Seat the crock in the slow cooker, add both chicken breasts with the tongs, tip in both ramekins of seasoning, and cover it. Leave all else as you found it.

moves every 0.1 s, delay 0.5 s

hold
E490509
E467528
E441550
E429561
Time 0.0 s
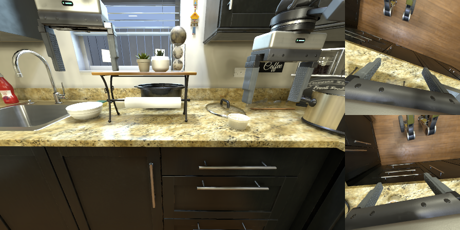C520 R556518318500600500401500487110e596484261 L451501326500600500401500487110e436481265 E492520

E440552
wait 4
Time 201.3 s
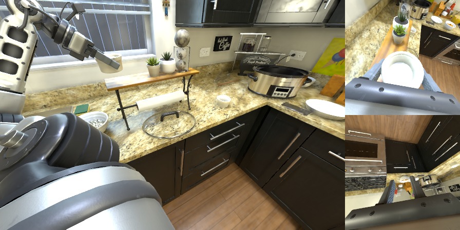C536 R622540215542571557419500559040e584546129 L445529370564564543556500417086e400548300 E552536

L449519532501481500500e501498505
L458530533501484501500e503504508
L468540533500487501500
L481547531500491500500
L490552528500495500500
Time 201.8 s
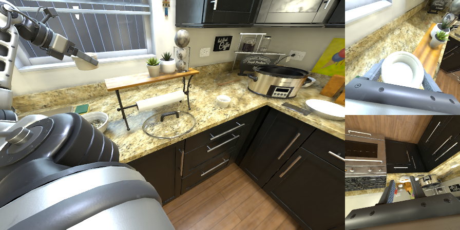C536 R622540215542571557419500559040e584547129 L414531386544564562582499442086e399544298 E552536

L497554526500497501500e507515508
L500555525500497501500e509517510
L504553525500496500500
L508550525500494500500
L512545525501490500500
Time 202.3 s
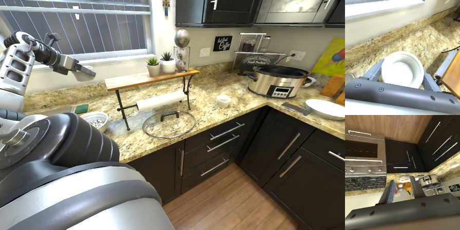C536 R622540215542571557419500559040e584546129 L397551402529564571593499463086e400546301 E552536

L515541524501488500500e509511509
L516537521500488500500e509509510
L515535517500490500500e508506510
L509531510500494501500e507505507
L504526504e506506504
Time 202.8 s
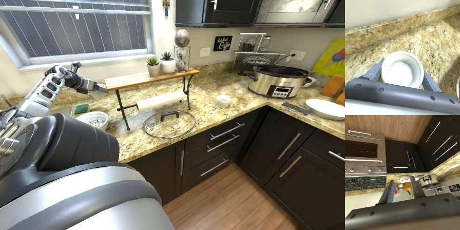C536 R622540215542571557419500559040e584546129 L398580415522564573596500471086e405554306 E552536

L501520501500499500500e505507502
L500514500500499500520
L500507500500500500500
hold
hold
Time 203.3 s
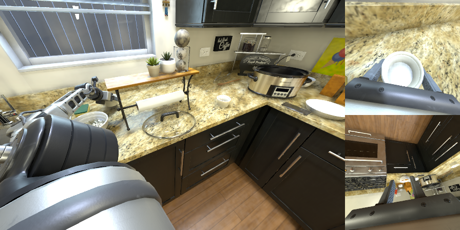C536 R622540215542571557420500559040e584546129 L404599424509564576599500488086e409558310 E552536

hold
hold
L500485495
L498470489
L494460484500502500500
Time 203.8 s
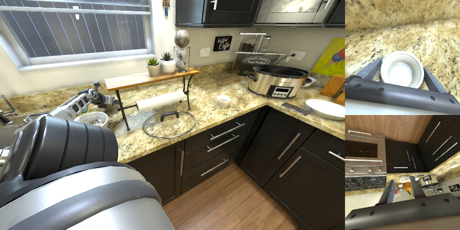C536 R622540215542571557419500559040e584546129 L404604424509564576599500488106e411561311 E552536

L489456484500504500500e489492486
L481453485500509500500e493491493
L475451485500512500500e496488500
L479448483500509500500e495485500
L486445481500505500500e493482496
L492443479e492482494
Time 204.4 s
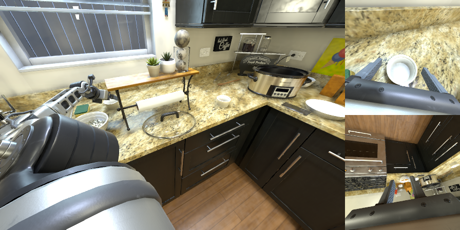C536 R622540215542571557420500559040e584546129 L403593420510564576599500487106e406557307 E552536

L495443478500501500500e493482495
L500445476499502500500e495483495
L508447474500506500500
L521454470501511499500
L534463466501516499500
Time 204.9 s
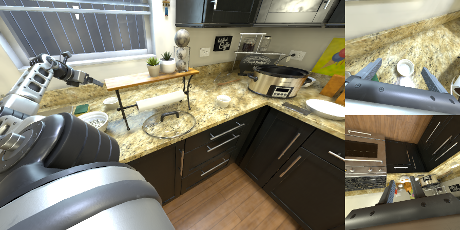C536 R622540215542571557420500559040e584546129 L393562409521564574596500472106e402550304 E552536

L546477466501521499500e498505494
L554490467501525498500e500512496
L558497467501526498500e501514498
L559500467500527498500
L560502466500527498500
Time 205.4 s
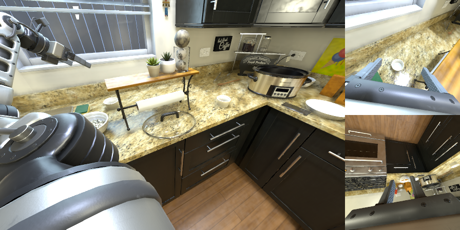C536 R622540215542571557420500559040e584546129 L398535395530564571592500461106e399542300 E552536

L559502466501527498500
L559501467501527497500e505512506
L559501467500526497500e506510510
L559502469500524498500e506506511
L559502471501521498500e506503511
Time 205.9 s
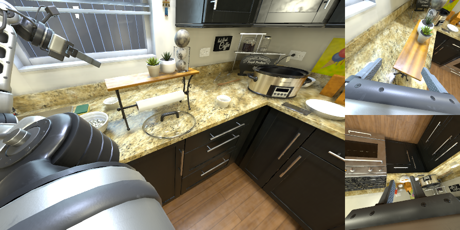C536 R622540215542571557420500559040e584546129 L427530376560562551565499424106e399546298 E552536

L560502475501517498500e507500514
L561502479500514499500
L562503483500510499500
L563503486500506500500
L563504490
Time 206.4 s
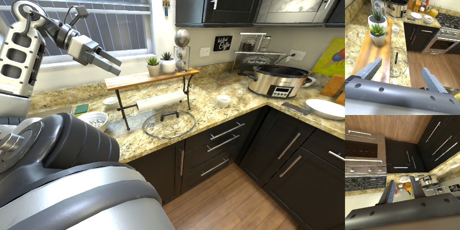C536 R622540215542571557420500559040e584546129 L458531359578560520525499403106e401551300 E552536

L563504494499500500500
L563504497499497500500
L563505498500496500500
L563505497500496500500
L563504498500495501500
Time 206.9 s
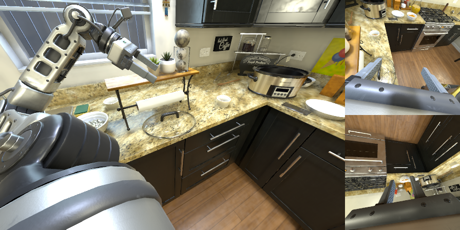C536 R622540215542571557420500559040e584546129 L490532349580560505506500400106e405547309 E552536

L563504498500495501500
L563504498500495500500
L563505498500495500500e553479527
L563504498500495500500e556480523
L562503498500495500500e558481517
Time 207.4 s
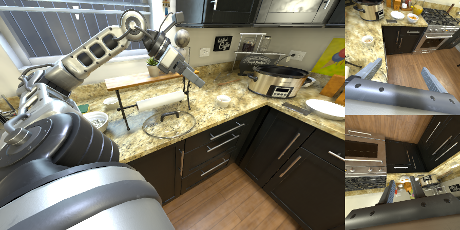C536 R622540215542571557420500559040e584546129 L523535347578562508511500401106e416536325 E552536

L558505498500496501500e557486512
L546503499500496501500e547488506
L533502499e533493503
L517500500
L506500500
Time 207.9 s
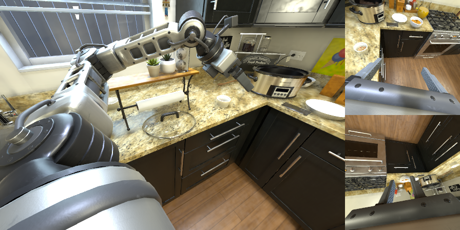C536 R622540215542571557420500559040e584547129 L557538345576564515519500402106e443525342 E552536

hold
hold
B501500499
B506500495
B515500487
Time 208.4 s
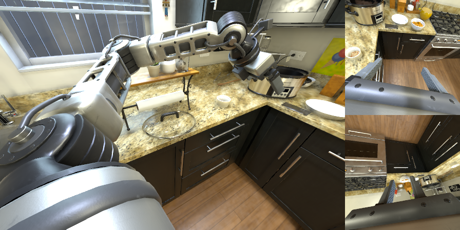C536 R622540215542571557420500559040e584546129 L574539344574565518523500403106e464520345 E552536

B526499478
L503501501 B537499468
R502501500 B546499460
B554498453
B559497448
R501501499 B564497444
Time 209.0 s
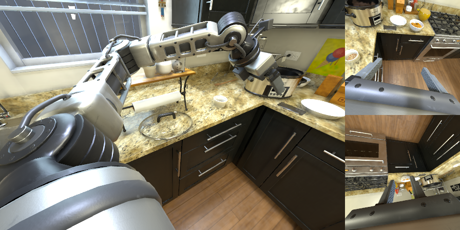C536 R622540215542571557420500559040e585547129 L575539344574564518523500403106e463520344 E552536

L501500499 B566496442
B567496441
B566496442
B564497445
B559497449
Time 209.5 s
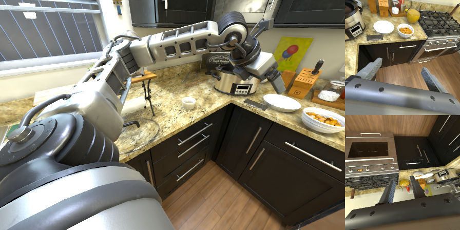C536 R622540214542571557420500559040e584547129 L575539344574564518523500403106e459520342 E552536

B553498454
B545498460
R499499500 B536499468
B526499477
L498499500 B515500486
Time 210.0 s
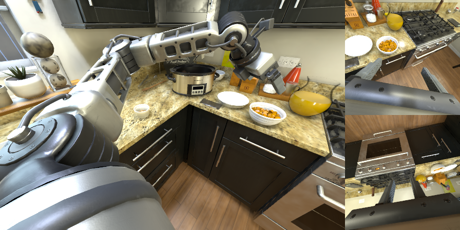C536 R622540214542571557419500559040e583547129 L575539344574565518523500403106e459520342 E552536

R499500500 L497499500 B506500496
B505500507
B511500517
B519501527
R502501502 L502502502 B527501537
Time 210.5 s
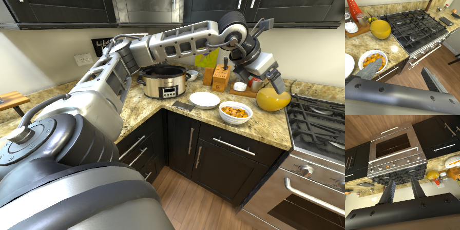C536 R622540214542571557419500559040e584547129 L575539344574565518524500403106e463520344 E552536

R500500502 L500501502500499500500 B534501546
B540502554
B545503562
R501500502 L500501501 B549503568
B552503573
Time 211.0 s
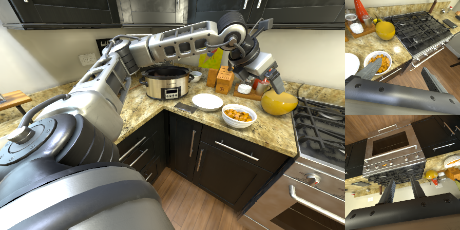C536 R622540215542571557419500559040e582547127 L574539344574564518524500403106e465520345 E552536

B555504577
B556504580
B557504580
L499500501 B557504580
B556505578
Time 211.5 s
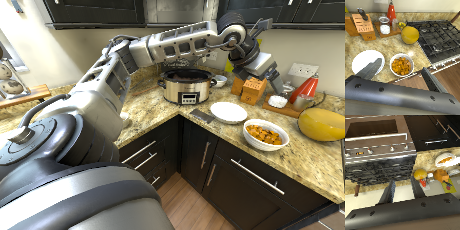C536 R622540215542571557419500559040e580546125 L574539345574564519525500403106e465520344 E552536

B553504575
B550503570
B545503564
B541503557
B535502550
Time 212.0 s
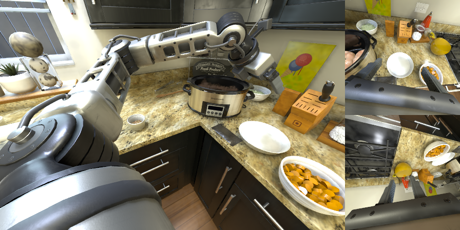C536 R622540215542571557419500559040e579546124 L574539345574564519524500403106e465520344 E552536

L500499499 B529501541
R499500498 B522500531
L500499498 B515500521
B507500511
R499499498 L500500499
